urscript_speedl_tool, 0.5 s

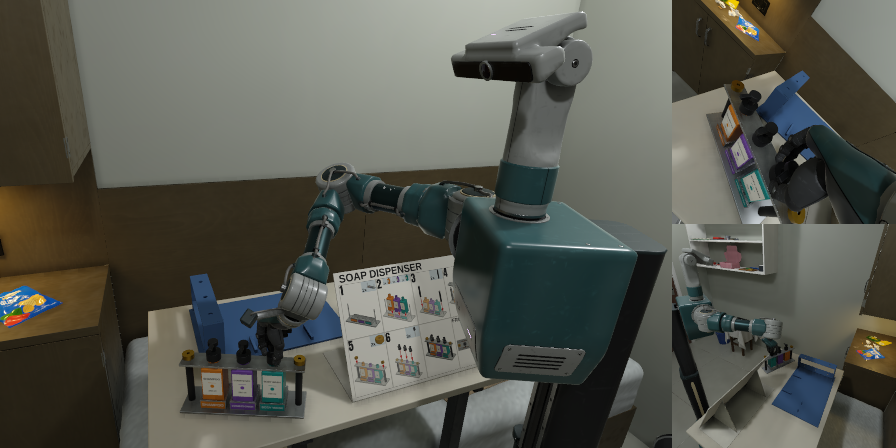R -111 599 762, -1 100 1, -55 -1 83, 27, tips 17 25 124, 24 65 125, 7 69 126, -10 43 56, -22 42 51. Base. Camera 741, 2 36 93, 100 -5 0

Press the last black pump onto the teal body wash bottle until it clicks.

speedl(in_tool([-0.029, -0.024, -0.143, 0.00, 0.00, 0.00]), a=5)
rq_move(110)
set_thumb([-0.003, -0.029, 0.000])
set_index([0.000, 0.030, 0.000])
set_middle([0.000, 0.024, -0.002])
set_ring([0.000, -0.003, 0.009])
set_little([0.000, -0.006, 0.010])
set_base([0.000, 0.000, 0.000])
